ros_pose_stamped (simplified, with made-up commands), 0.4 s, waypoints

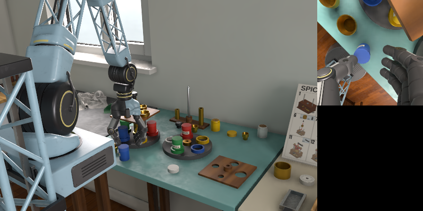R 502 152 88, -1 1 -100, 77 -64 -1, 54, tips 0 -41 178, 30 36 178, 0 37 178, -30 36 178. Camera -401 -733 713, 73 58 -36, 61 -79 -5
pose: {position: {x: 0.5021, y: 0.1524, z: 0.0881}, orientation: {x: -0.904, y: -0.427, z: 0.002, w: 0.006}}
gripper: {position: 0.0544}
thumb: {thumb_x: 0.0000, thumb_y: -0.0411, thumb_z: 0.1781}
index: {index_x: 0.0303, index_y: 0.0362, index_z: 0.1782}
middle: {middle_x: 0.0000, middle_y: 0.0366, middle_z: 0.1782}
ring: {ring_x: -0.0303, ring_y: 0.0363, ring_z: 0.1781}

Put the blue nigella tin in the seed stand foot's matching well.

pose: {position: {x: 0.4840, y: 0.1663, z: 0.0661}, orientation: {x: -0.905, y: -0.426, z: 0.002, w: -0.001}}
gripper: {position: 0.0526}
thumb: {thumb_x: 0.0000, thumb_y: -0.0391, thumb_z: 0.1761}
index: {index_x: 0.0303, index_y: 0.0358, index_z: 0.1783}
middle: {middle_x: 0.0000, middle_y: 0.0363, middle_z: 0.1782}
ring: {ring_x: -0.0303, ring_y: 0.0360, ring_z: 0.1782}
